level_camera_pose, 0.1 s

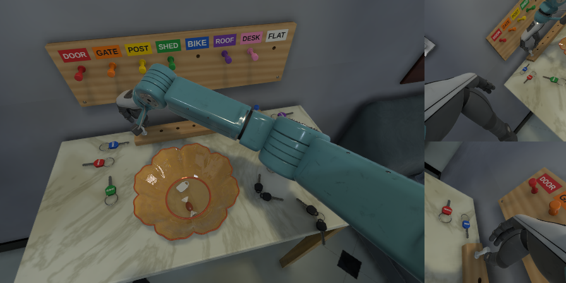R -215 409 438, -6 97 24, -84 -18 51, 25, tips 15 27 125, 24 67 125, 7 66 126. L -467 263 178, 0 100 -1, 7 -1 -100, 96, tips 15 12 123, 21 -106 124, 4 -106 125. Base. Head -13 49. Camera 504, 0 75 66, 100 0 0
R446602360494597524416482551025t500500500i500500500m500500500 L383566295500600499507499400096t500500500i500500500m500500500 B500500500 E500500

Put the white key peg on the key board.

R446604361494597524416482551025
